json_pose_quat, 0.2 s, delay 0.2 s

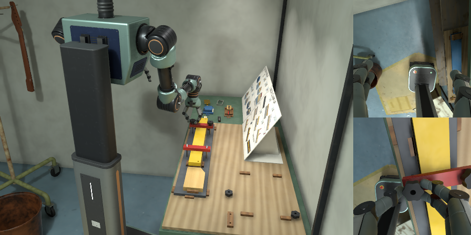R 502 -212 114, -1 0 -100, 12 -99 0, 26, tips 0 -22 145, 12 22 147, -12 20 146. L 593 182 288, 0 0 -100, 0 -100 0, 126, tips 0 75 145, 12 -74 147, -12 -74 147. Base. Camera -1102 -833 936, 83 37 -42, 41 -91 0
{"right": {"position": [0.502, -0.212, 0.114], "rotation": [0.002, 0.998, 0.060, -0.004], "gripper": 0.026, "thumb": [0.000, -0.022, 0.145], "index": [0.012, 0.022, 0.147], "middle": [-0.012, 0.020, 0.146]}, "left": {"position": [0.593, 0.182, 0.288], "rotation": [0.001, -1.000, 0.001, 0.000], "gripper": 0.126, "thumb": [0.000, 0.075, 0.145], "index": [0.012, -0.074, 0.147], "middle": [-0.012, -0.074, 0.147]}, "base": [0.000, 0.000, 0.000]}

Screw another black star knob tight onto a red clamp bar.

{"right": {"position": [0.505, -0.212, 0.114], "rotation": [0.001, 0.918, -0.396, 0.000], "gripper": 0.011, "thumb": [0.000, 0.000, 0.136], "index": [0.012, 0.004, 0.141], "middle": [-0.012, 0.005, 0.141]}, "left": {"position": [0.594, 0.181, 0.288]}}
